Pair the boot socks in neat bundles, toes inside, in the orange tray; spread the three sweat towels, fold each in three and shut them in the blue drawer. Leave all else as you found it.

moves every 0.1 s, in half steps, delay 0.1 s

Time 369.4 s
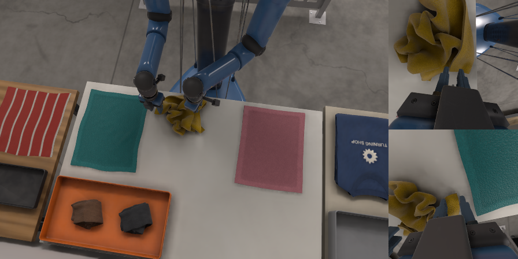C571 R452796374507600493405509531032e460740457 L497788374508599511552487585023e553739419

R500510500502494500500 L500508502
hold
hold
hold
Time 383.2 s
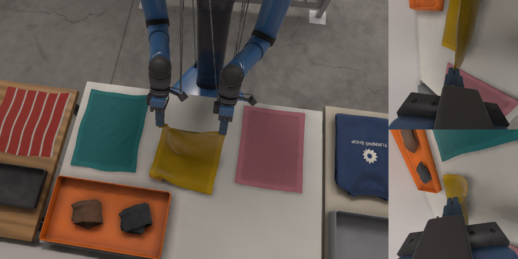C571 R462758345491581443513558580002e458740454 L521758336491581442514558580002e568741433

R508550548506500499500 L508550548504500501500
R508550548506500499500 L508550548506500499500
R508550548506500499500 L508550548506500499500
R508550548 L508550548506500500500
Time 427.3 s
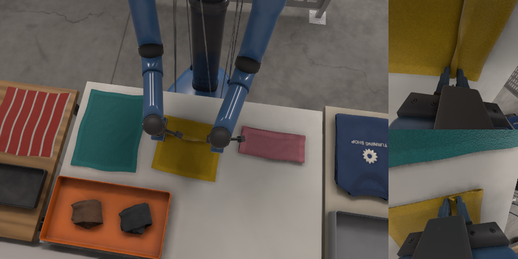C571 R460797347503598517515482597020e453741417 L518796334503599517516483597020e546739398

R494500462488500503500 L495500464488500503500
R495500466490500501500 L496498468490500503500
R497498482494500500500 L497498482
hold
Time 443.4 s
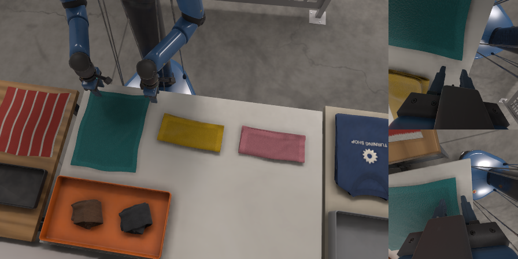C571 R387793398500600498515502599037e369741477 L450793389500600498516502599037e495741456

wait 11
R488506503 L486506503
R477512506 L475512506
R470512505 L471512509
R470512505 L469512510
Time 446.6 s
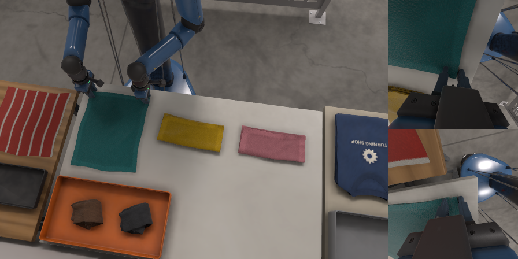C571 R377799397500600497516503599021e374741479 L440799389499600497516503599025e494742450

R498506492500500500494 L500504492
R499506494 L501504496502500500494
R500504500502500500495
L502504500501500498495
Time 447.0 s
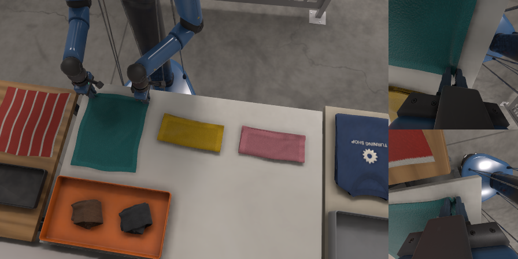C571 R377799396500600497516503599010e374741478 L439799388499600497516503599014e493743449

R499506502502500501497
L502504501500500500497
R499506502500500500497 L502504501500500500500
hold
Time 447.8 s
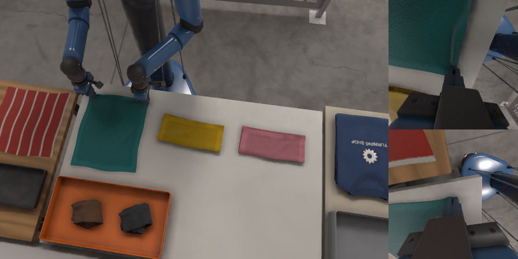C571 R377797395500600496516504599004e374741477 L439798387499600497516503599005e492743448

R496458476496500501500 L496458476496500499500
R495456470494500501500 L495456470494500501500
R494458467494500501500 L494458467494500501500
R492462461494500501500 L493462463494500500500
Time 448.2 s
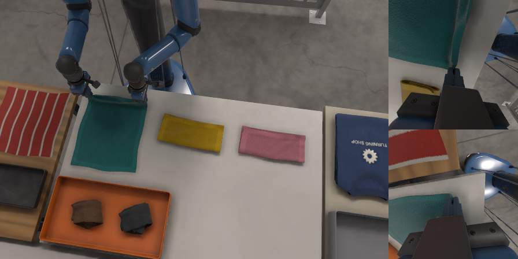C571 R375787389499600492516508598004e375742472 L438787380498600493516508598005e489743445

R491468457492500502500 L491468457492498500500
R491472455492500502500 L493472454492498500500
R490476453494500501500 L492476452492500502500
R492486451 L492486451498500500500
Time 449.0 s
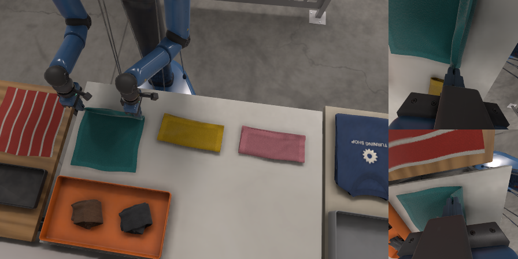C571 R372782370499600492516508598004e375744449 L434782361499600493516507598005e476744428

R493528463520500497500 L494528462520500497500
R494532468524500496500 L496532468524500496500
R495534472526500496500 L497536472526500496500
R493536473526500496500 L497538472524500496500
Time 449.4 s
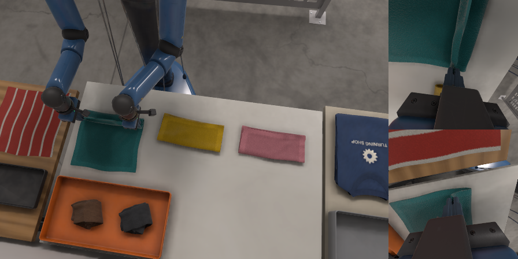C571 R370790361502599512516488598004e374742433 L433790352502599513516487598004e470741415

R492536475524500496500 L495536472524500496500
R495528481518500497500 L497528478518500497500
R497518486512500499500 L499518488512500497500
R499508494506500500500 L501510498
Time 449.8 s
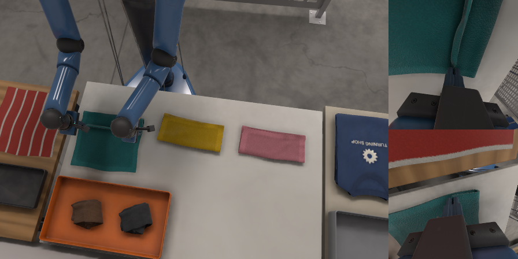C571 R369796356505596526515473595004e372738420 L432797347504596527515473595004e465737403

hold
hold
hold
hold
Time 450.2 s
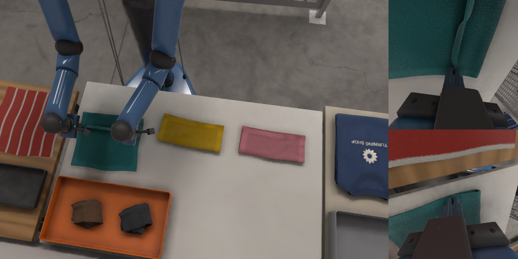C571 R369796356504596527515473595004e372738420 L432797348504596527515473595004e465736403

hold
R498500500500500500516 L502500500502500500516
hold
L500498500
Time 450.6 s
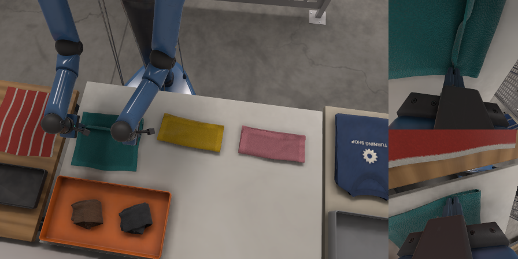C571 R369797356505596527515473595004e372738420 L432797347504596528515472595004e465736403

hold
hold
hold
R501498498498500500500 L500500498498500500500
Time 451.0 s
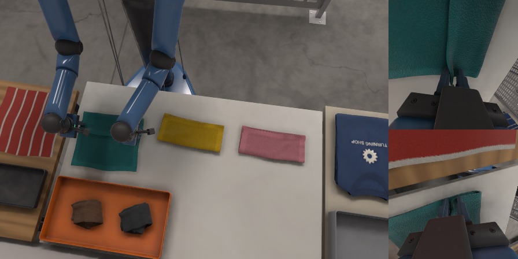C571 R369797356504596527515473595020e372738420 L432797347504596528515472595020e465736403

R500500494492500502500 L499500494490500501500
R499500488486500502500 L499500488484500502500
R497500478484500502500 L497500478484500504500
R495500470484500502500 L495500470484500504500
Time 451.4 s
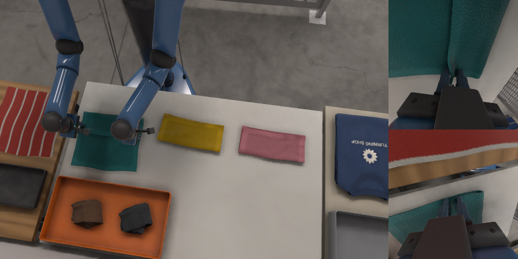C571 R369797353503598518516481597020e373739422 L432797344503598519516481597020e466737405

R493500465484500502500 L495500464484500502500
R494500467486500503500 L495500466486500502500
R497500480492500502500 L497498480
L499498494496500501500
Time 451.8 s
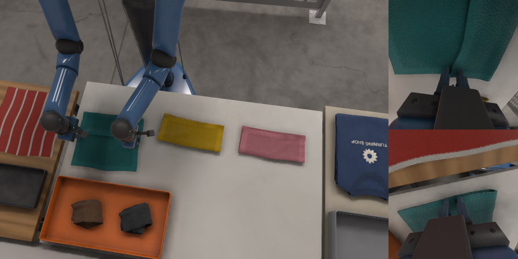C571 R367797346502600509516491598020e373738421 L431797338502600510516490598020e465737404

hold
hold
hold
R496486474496500501517 L496488474496500501517
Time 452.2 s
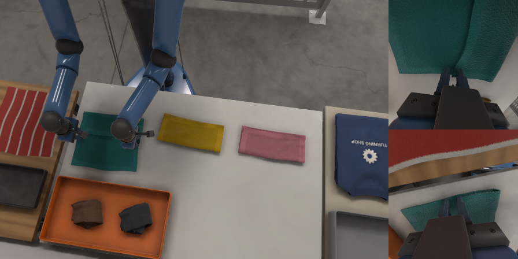C571 R367797347502600509516491598020e373738421 L431797338501600508516492598020e466737404

R491476447492500502500 L491476449494500501500
R491482434492500502500 L491480434494500500500
R492494430 L492494430
R492498430498500500500 L492500430498500500500
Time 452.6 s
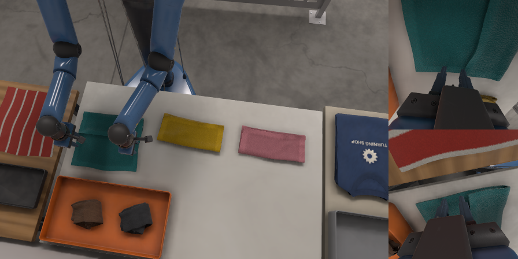C571 R366793333500600504516495599037e372734410 L429793325501600505516495599037e462732394

R494500429 L495500431496500501500
R497500431496500499500 L495500433
R498500436 L496500437
R499500463 L498500461
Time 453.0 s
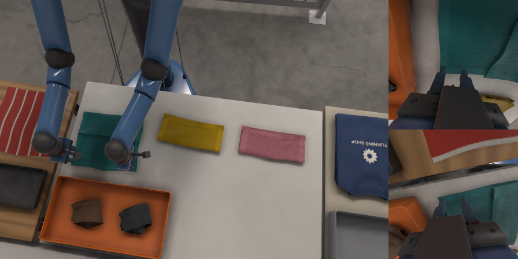C571 R365794318501600503516497599037e370723395 L428794309501600503516497599037e458721380

R499498488 L499500490498500500500
L500498502
hold
hold
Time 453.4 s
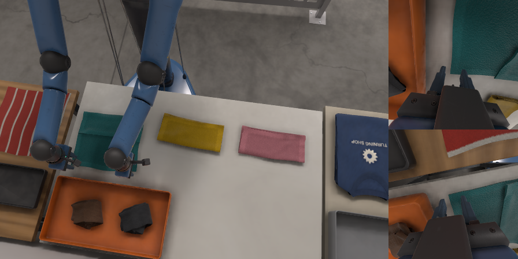C571 R365793316501600502516497599037e370722394 L428794308501600502516498599037e458720379

hold
R500508500 L500508502
R498516500 L501516504
R499518502 L500518506
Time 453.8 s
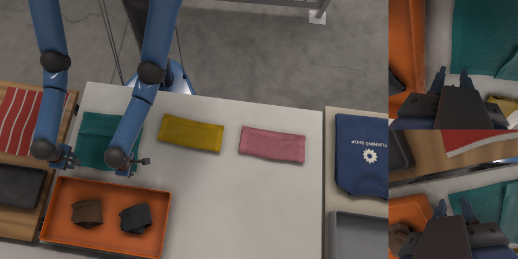C571 R365795316501600503516497599037e370722393 L428795308501600502516497599037e458720379

R499516502 L500516506
R499512502 L501514504
R500510500 L500510502
R500510500 L500508500
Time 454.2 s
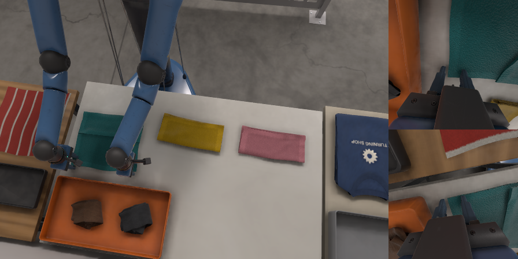C571 R364798317501600502516497599037e370721393 L428798309501600502516498599037e457720379

R500508500 L500506500
L500506500
hold
hold
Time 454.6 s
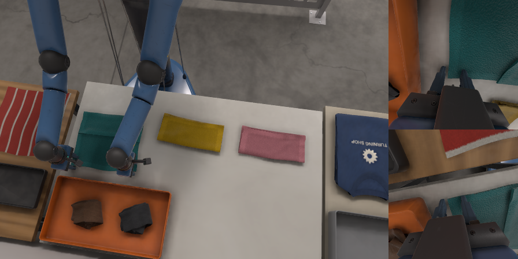C571 R364799317501600502516498599037e370721392 L428799309501600502516498599037e457720379

R501506504500500500494 L500506502500500500494
R501506506 L501506506
R502506510 L502504508
R501506512 L503504512
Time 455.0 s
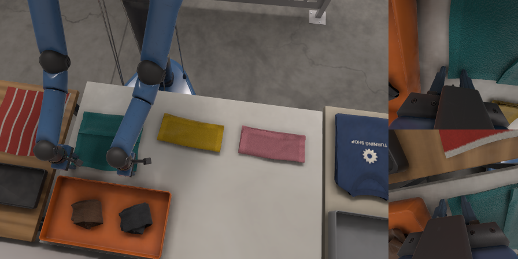C571 R364799317501600502516498599031e370722394 L428799310501600502516498599031e458721380

R501504512500500500494 L503506512500498500494
R502506514 L501504512
R503506512500500502494 L501506512500500500494
R503504512 L503506512
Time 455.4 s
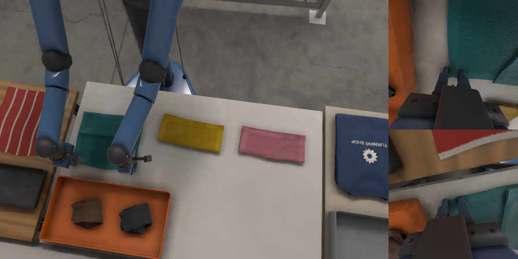C571 R365799320500600502516498599019e371724396 L428799312500600502515498599019e459723383

R502506508500500500494 L502506508502500500494
L501506506
R500506502502500500496 L500506502500500500496
hold
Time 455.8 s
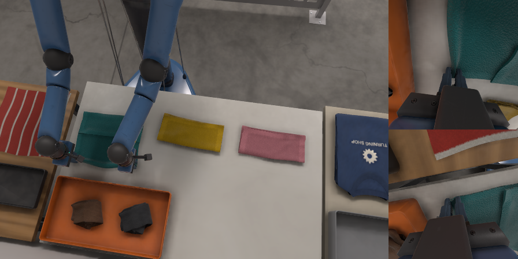C571 R365799321500600503516497599008e371725397 L428799313501600503515497599009e459724384

R500506500500500500497 L500506500500500500497
hold
R500506502500500500497
hold
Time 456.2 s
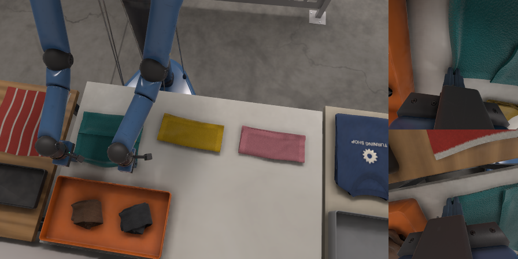C571 R365799321500600502516498599004e371725398 L428799314500600503516497599005e459724384

L500506500500500500497
R500506500500500500504
R500504502500500500490 L500504500
R501494506 L501492504
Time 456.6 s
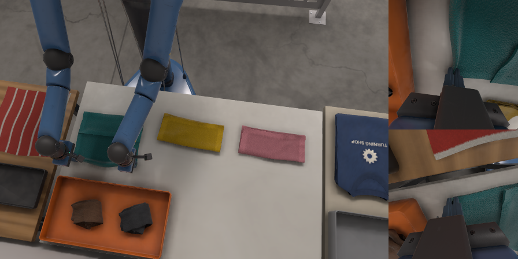C571 R365799321500600502516498599004e371726398 L428799314500600502516498599004e459724384

R501480512 L501480512
R503464522 L502466522
R506454532498500500500 L504454530498500500500
R507452537 L505452536
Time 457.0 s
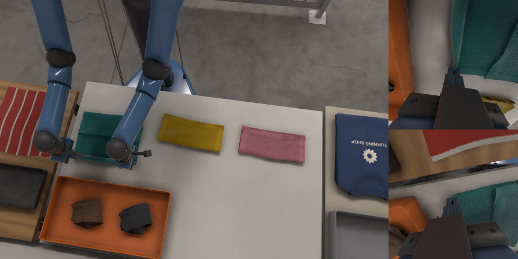C571 R366790326500600501516499599004e371730404 L429791319500600501516499599004e461729390

R506456540 L506456540498500500500
R506464542498500500500 L505462542496500501500
R507468544494500501500 L505468542494500500500
R507472546488500503500 L505472544490500501500
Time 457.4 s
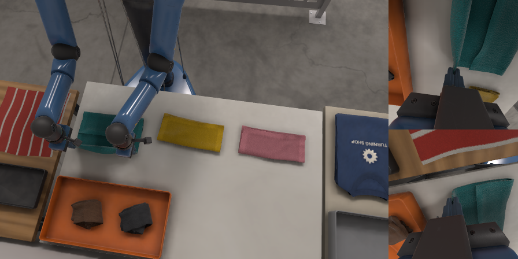C571 R367783334500600498516502599004e372736414 L430783327500600498516502599004e464735400

R506476548484500502500 L506476548484500502500
R507482550482500503500 L507484550480500503500
R507490552480500503500 L507490550480500503500
R507502550482500503500 L508502549482500503500
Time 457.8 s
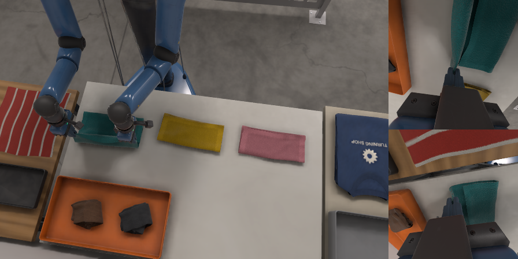C571 R369779345498599485516516598004e374742431 L431779338498599485516516598004e470741414

R506514548482500503500 L506514548484500504500
R506522546483500504500 L506522546484500504500
R507528546484500504500 L505526544484500502500
R507532544488500501500 L506532542486500502500
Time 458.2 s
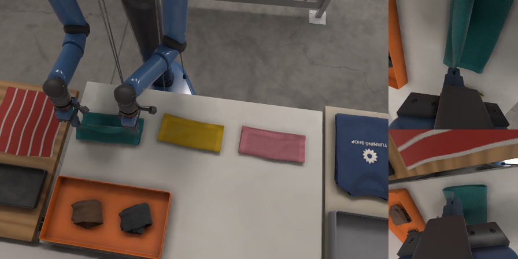C571 R370783356495596473515528595004e375744450 L432783348496596473515527595004e477744430

R504538540492500500500 L508538539490500502500
R503542536494500501500 L505542536494500501500
R504542532494500501500 L506542532494500501500
R503534526 L504534526
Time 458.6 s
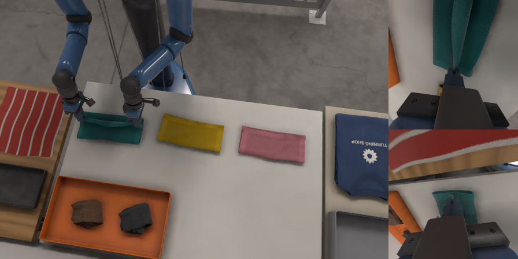C571 R371792364495594468515533593004e375744463 L434792356495594467515533593004e484744440

R501522518496500501500 L503522520498500500500
R501510510 L502510510498500500500
hold
hold
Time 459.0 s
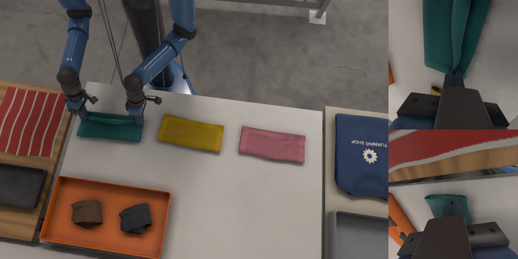C571 R371795367494594466515534593004e375743467 L434795359494594466515534593004e486744442

hold
R500500500
R500500500500500500516 L500500500500500500516
hold
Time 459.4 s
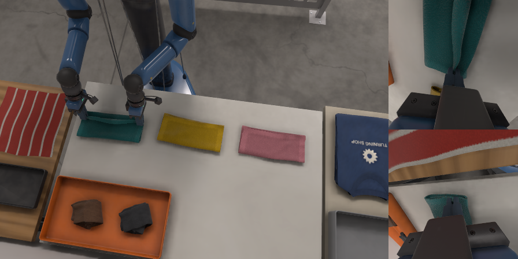C571 R371795367494594466515534593007e375743466 L434795359494594467515534593004e486744442

hold
hold
hold
hold
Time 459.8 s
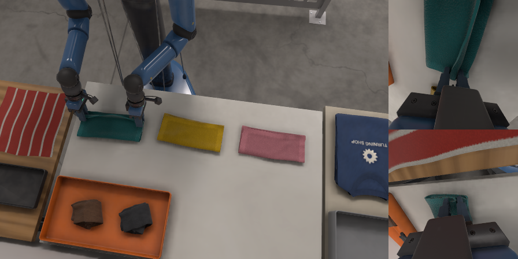C571 R371795367494594466515534593020e375743466 L434795359494594466515534593020e486744442

R500498502502500500500
R501498506508500498500 L500498506508500498500
R501498512516500496500 L502498514517500496500
R503498520522500497500 L503498520522500497500
R505498528522500497500 L504498526522500497500
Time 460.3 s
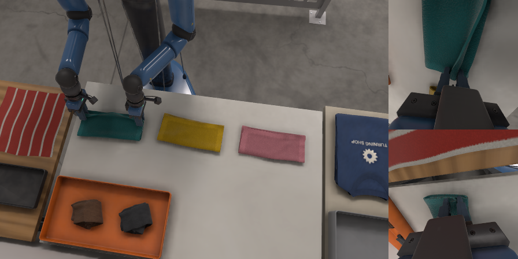C571 R372795370496597476515524596020e375744463 L435795362496597477515524596020e484744439

R506498533522500497500 L506498533520500497500
R505496536520500497500 L506496538520500497500
R504498524 L504498524
R502500508504500499500
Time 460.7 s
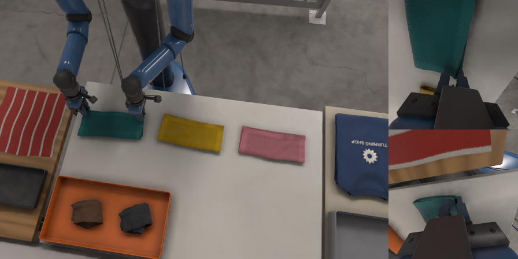C571 R373794376498599489516511598020e375744462 L436795368498599489516511598020e483744439

R500500500 L500500500
hold
hold
hold
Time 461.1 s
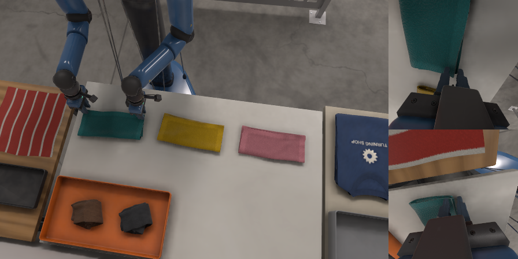C571 R373795376499599490516510598020e375744462 L436795368498599489516511598020e483744439

R505480528502500500510 L505480528502500500510
R509462553 L509462553
R509454560492500502500 L517454560492500502500
R508452556481500505500 L524452552482500503500
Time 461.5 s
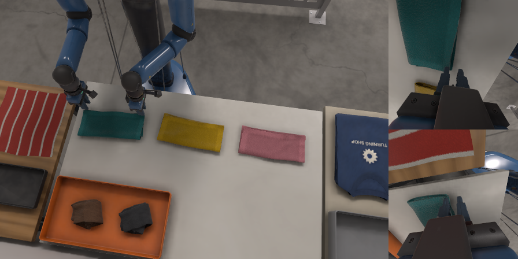C571 R374788385498599488516512598025e375742471 L438788377498599487515513598030e489743445

R508448548476500504500 L529448542478500503500
R507450537478500503500 L531450533478500503500
R503470520486500502500 L521470517486500502500
R501492506
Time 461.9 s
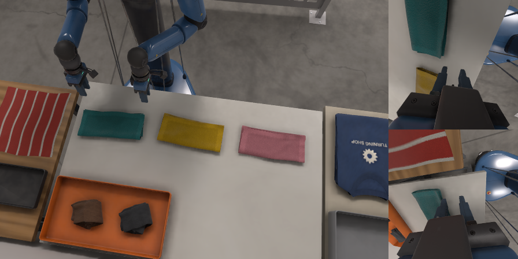C571 R375778394496596473515528595030e373738487 L444778384496596473515528595030e500740455

R500502498 L499502496500500500500
hold
hold
hold
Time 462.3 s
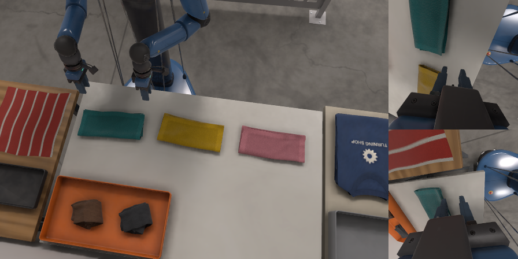C571 R375778393496596473515527595030e373737487 L443778384496596473515528595030e500740455

L501500504
R500500502
hold
L500500500
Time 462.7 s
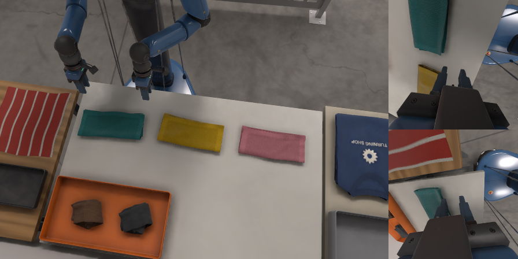C571 R375778393496596473515527595030e373737488 L444778384496596473515528595030e501740456

hold
hold
B497501500
B489503500
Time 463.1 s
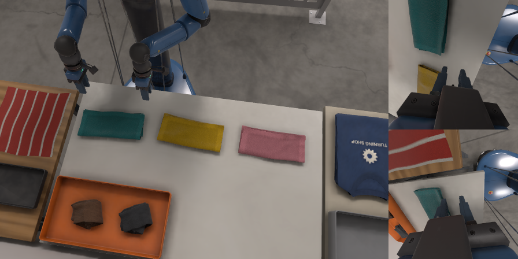C571 R375778393496596473515527595030e373737488 L444778384496596473515527595030e501740456

B478507500
B466510500
B456513500
B448515499
